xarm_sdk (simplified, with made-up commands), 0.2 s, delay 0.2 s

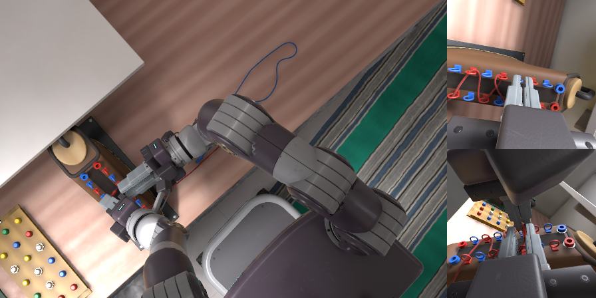R 445 97 1050, 18 98 -10, 71 -6 70, 16. L 454 146 1048, 70 20 -68, 71 -6 71, 6. Base. Camera 258 -5 2266, 8 -9 -99, -73 -69 0
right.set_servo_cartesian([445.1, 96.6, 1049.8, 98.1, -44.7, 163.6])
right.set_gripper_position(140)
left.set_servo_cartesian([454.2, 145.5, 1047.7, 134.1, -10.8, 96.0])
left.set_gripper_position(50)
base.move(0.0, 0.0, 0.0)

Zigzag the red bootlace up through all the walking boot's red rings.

right.set_servo_cartesian([447.2, 120.4, 1055.9, 103.6, -43.8, 155.4])
left.set_servo_cartesian([453.8, 159.1, 1054.5, 135.1, -2.5, 87.9])
left.set_gripper_position(0)
